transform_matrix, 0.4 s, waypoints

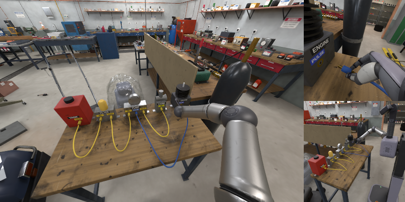R 606 -392 53, 61 -12 -79, -20 -98 0, 4, tips 13 28 104, 13 50 105, 6 37 53, -8 35 48. Base. Camera 134 -21 614, 75 -17 -64, -22 -98 0
matrix: 0.770 -0.196 0.608 0.606 -0.156 -0.981 -0.119 -0.392 0.619 -0.003 -0.785 0.053; gripper: 0.004; thumb: 0.013 0.028 0.104; index: 0.013 0.050 0.105; middle: 0.006 0.037 0.053; ring: -0.008 0.035 0.048
base: 0.000 0.000 0.000

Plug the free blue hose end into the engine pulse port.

matrix: 0.830 0.082 0.552 0.638 0.068 -0.997 0.046 -0.393 0.554 0.000 -0.832 0.055; gripper: 0.000; thumb: 0.016 0.055 0.091; index: 0.019 0.023 0.091; ring: -0.008 0.036 0.047
